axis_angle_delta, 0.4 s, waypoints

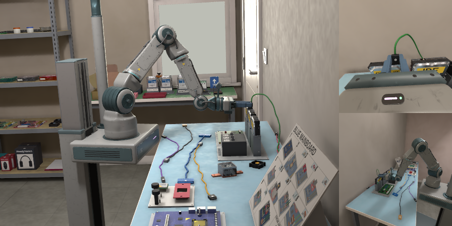R 599 264 166, 98 18 -6, 18 -98 1, 21. Base. Camera 754 -1696 571, -26 94 -22, 97 25 -5

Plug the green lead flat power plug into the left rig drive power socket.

position: 0.0 0.0 0.0; rotation: -0.44 -0.89 -0.10 0.1; gripper: 3.6
base: 0.0 0.0 0.0
